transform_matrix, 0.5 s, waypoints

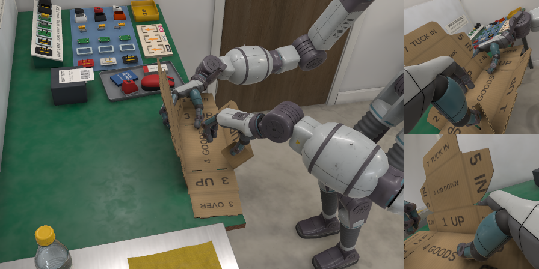R 709 -92 822, 14 86 -48, 95 2 31, 60, tips 32 20 153, 30 101 155, 6 100 155. L 634 75 878, 14 -20 -97, -64 72 -24, 55, tips 20 -20 154, 30 -96 155, 6 -96 154. Base. Camera 980 913 1731, -23 -70 -68, -96 26 6
right matrix: -0.273 0.952 0.142 0.709 0.504 0.015 0.864 -0.092 0.820 0.307 -0.483 0.822; gripper: 0.060; thumb: 0.032 0.020 0.153; index: 0.030 0.101 0.155; middle: 0.006 0.100 0.155
left matrix: -0.752 -0.644 0.140 0.634 -0.659 0.724 -0.203 0.075 0.030 -0.245 -0.969 0.878; gripper: 0.055; thumb: 0.020 -0.020 0.154; index: 0.030 -0.096 0.155; middle: 0.006 -0.096 0.154
base: 0.000 0.000 0.000

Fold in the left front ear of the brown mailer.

right matrix: -0.283 0.948 0.147 0.708 0.512 0.020 0.859 -0.091 0.811 0.318 -0.491 0.815; gripper: 0.065; thumb: 0.022 0.015 0.153; index: 0.030 0.099 0.155
left matrix: -0.734 -0.671 -0.102 0.618 -0.654 0.739 -0.161 0.050 0.184 -0.051 -0.982 0.887; gripper: 0.054; thumb: 0.023 -0.021 0.153
